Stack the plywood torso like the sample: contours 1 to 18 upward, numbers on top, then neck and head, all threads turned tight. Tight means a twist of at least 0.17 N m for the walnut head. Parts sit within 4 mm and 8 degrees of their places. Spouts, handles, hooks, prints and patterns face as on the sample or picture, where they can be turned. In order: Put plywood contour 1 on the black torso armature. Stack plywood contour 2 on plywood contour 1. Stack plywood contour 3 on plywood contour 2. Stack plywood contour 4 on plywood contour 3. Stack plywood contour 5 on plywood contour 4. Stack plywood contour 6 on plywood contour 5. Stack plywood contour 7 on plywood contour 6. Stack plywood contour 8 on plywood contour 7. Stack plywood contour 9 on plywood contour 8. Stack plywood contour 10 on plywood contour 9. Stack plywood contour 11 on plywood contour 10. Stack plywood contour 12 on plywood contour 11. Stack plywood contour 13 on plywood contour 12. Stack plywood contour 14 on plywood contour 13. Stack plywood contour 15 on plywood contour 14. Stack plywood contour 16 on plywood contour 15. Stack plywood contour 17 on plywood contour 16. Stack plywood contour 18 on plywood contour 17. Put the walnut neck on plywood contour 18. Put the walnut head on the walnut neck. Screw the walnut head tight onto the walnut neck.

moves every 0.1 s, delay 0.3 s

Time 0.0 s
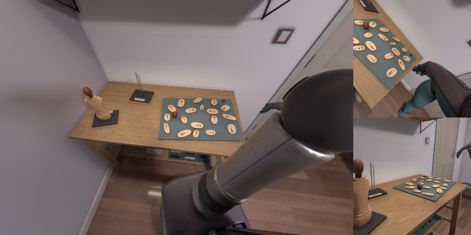C552 R611623338500600500479500598096t515488623i521606624m504606625r487607622l472604602e551533274

hold
Rm500498500
Ri498500500m500481499r500489501l500498501
Ri496500500m500456485r500458494l502476507
Ri495500500m502444462r502436467l506446496
Rm502458456r503448447l507438468
Ri498500500m502481468r502475456l504461454
Rl502488462
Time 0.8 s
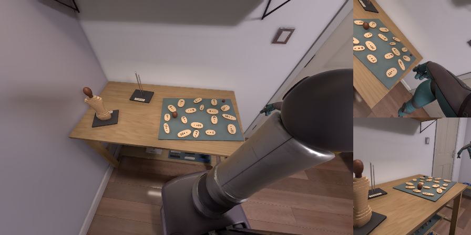C552 R611623338500600500479500598081t515488623i517606624m504562610r488564614l474578609e551533274

Rm500499494l500500484
Rm500500495r500501495l501500495
R500497500
R500490500e500491500
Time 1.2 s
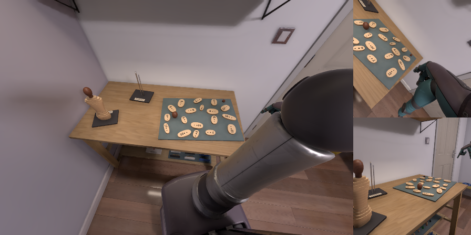C552 R611623338500600500479500598071t515488623i516605624m506543579r490539571l478539563e551533274

R500480499l500501499e499482500
R499472499e499474499
R499468499e498471499
R499468500e499471499
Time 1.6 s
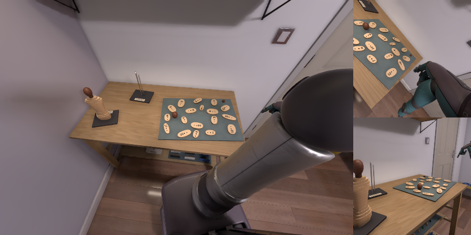C552 R611622338500600500479500598072t515488623i516605624m506543574r490540567l479539560e551533273

R500472500e500472500
R500481500e503476501
hold
hold
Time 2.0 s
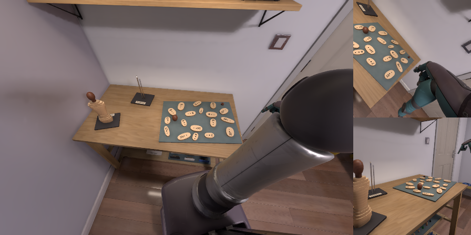C552 R611622338500600500479500598072t515488623i516605624m506543574r490540566l479539560e551533273

hold
hold
hold
B502503498
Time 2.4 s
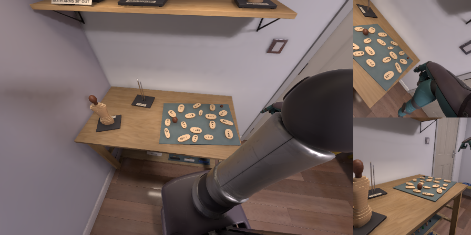C552 R611623338500600500479500598072t515488623i516605624m506543574r490540566l479539560e551533274

B506509494
B511519488
B517529482
B522537476
B526543472
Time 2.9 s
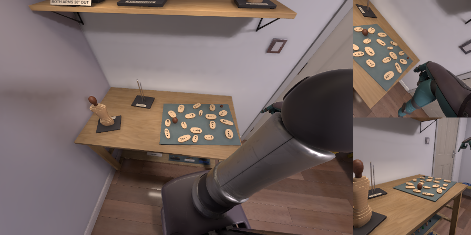C552 R611623338500600500479500598072t515488623i516605624m506543574r490540566l479539560e551533274

B530548468
B533553465
B535555463
B535556463
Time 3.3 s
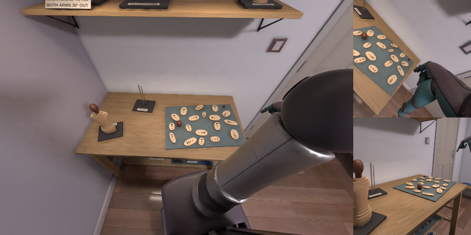C552 R611623338500600500479500598072t515488623i516605624m506543574r490540566l479539560e553533273

B534555464
B533553465
B531549467
B527544470
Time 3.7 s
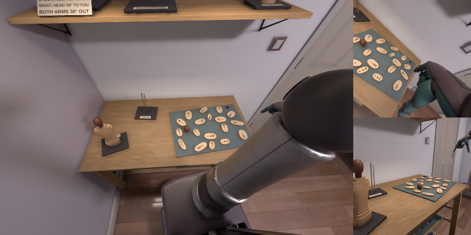C552 R611623338500600500479500598072t515488623i516605624m506543574r490540566l479539560e555533273

B523538475
B518530480
B513521486
B507512492
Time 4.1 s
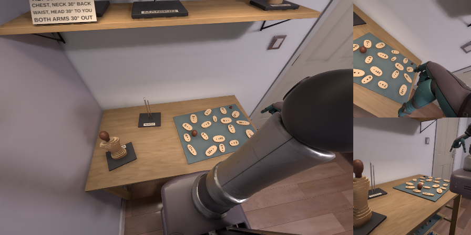C552 R611623338500600500479500598072t515488623i516605624m506543574r490540566l479539560e552533273

hold
hold
hold
hold
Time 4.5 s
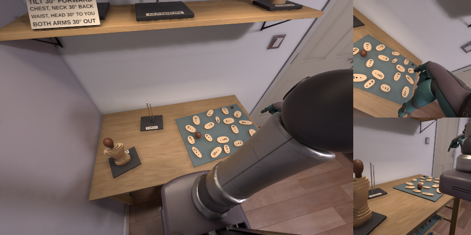C552 R611623337500600500479500598072t515488623i516605624m506543574r490540566l479539560e552533273

hold
R497501504t500503501i500497501
R494504511500501500500t500505501i500496501
R486511527500505503500i500496501
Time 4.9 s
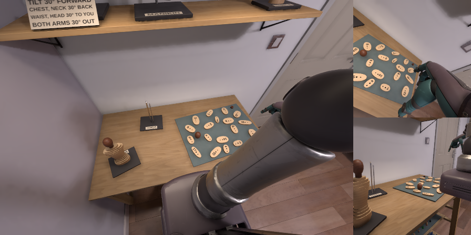C552 R611623338500600500479500598072t515488623i516605624m506543574r490540566l479539560e551533274

R479518543501510506500t500506501i500495501
R474524554501515508500t500510502i500489502m500500499r500500499l500500499
R472526558502518510500t500502500i500498500m501500500l501500500
R472527558502520511500t500509501i500491501m500500499r500500499l500500499
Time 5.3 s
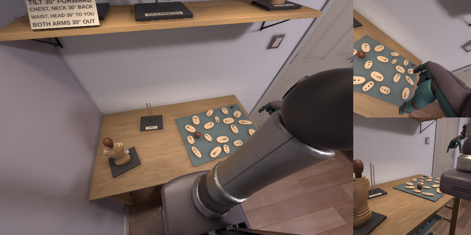C552 R609625343498600500481500598064t515493624i516601625m506543574r490540566l479539560e552533274

R472527556502521512500t500497499i500504499m500500501r500500501l500500501
R473526554503522512500i499503499
R474525553503522512500
R474525552503522512500
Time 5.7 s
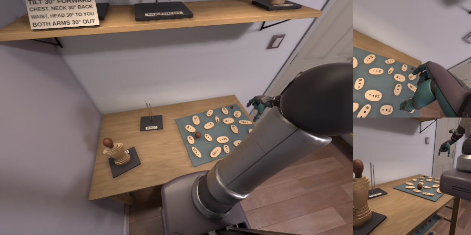C552 R600633361487599503501498600053t515500625i516593626m506543574r490540566l479539559e555535280

R475526552503522512500
R473528552503522511500
R473530553504522511500r500500499
R472533553504521511500
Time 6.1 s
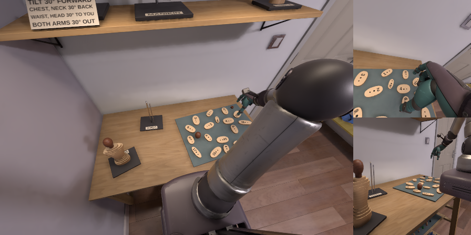C552 R590643380474596511528497596059t515496624i515598625m506543575r490540567l478539560e560539291

R472536551504520510500
R475538543503517508500
R479537533502513506500
R486528520501508504500
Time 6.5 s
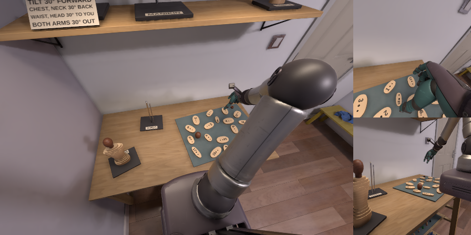C552 R582651396467592520547498588060t515496624i515598625m506543575r490540566l478539560e563544299

R492517511
R496507505
hold
R499501500
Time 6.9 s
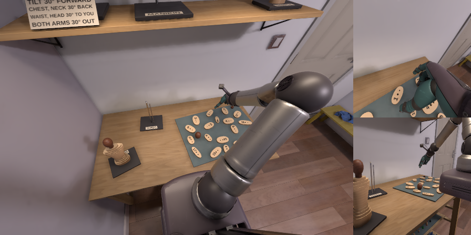C552 R576663406464590526559500581060t515496624i515598625m506543575r490540566l478539560e577555306

hold
hold
hold
hold
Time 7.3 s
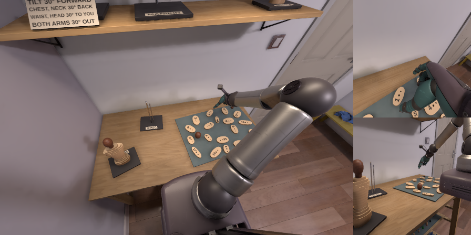C552 R575664408464589527560500580060t515496624i515598625m506543575r490540566l478539560e582559306

hold
R500498498
hold
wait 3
R499506499
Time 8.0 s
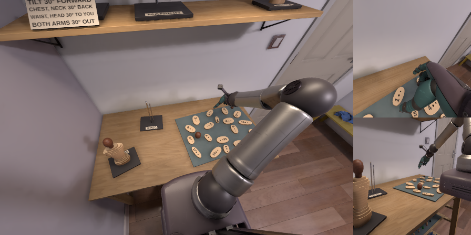C552 R575664407464589527560500580060t515496624i515598625m506543575r490540566l478539560e582558306

R499514500
R499531501
R498544503e548555503
R496549504
R495546505501500500500
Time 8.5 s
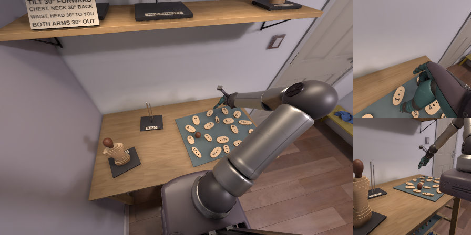C552 R575668408464589526559500580060t515496624i515598625m506543575r490540566l478539560e588563306

R494535505
R494524503
R496513501
hold
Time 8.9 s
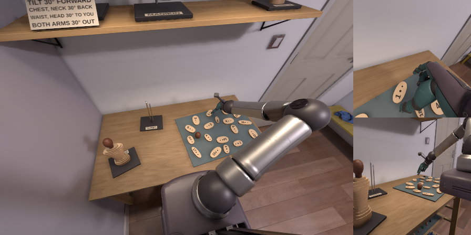C552 R573683409464589526559500581060t515496624i515598625m506543575r490540566l478539560e600581308

hold
hold
hold
R495506502
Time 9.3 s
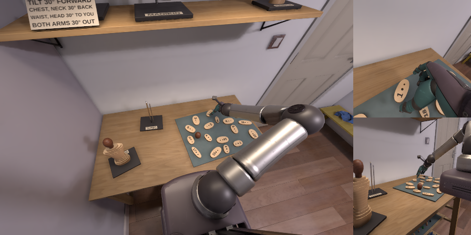C552 R573687410464589527559500580060t515496624i515598625m506543575r490540566l478539560e601585309

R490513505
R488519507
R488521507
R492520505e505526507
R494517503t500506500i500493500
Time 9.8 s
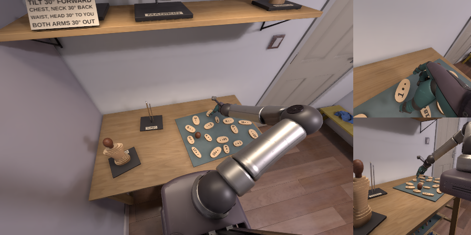C552 R572688411464589527559500580060t515496624i515598625m506543575r490540566l478539560e601587310

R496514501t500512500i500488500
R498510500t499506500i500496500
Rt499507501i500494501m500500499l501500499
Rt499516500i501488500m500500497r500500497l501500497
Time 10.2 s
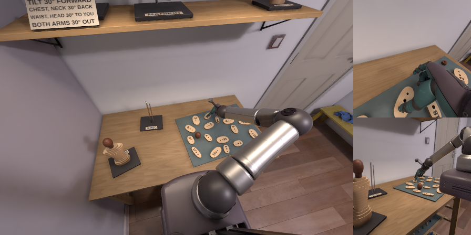C552 R569695413463589527559500580056t516497624i515594625m506543575r490540566l478539560e603595313

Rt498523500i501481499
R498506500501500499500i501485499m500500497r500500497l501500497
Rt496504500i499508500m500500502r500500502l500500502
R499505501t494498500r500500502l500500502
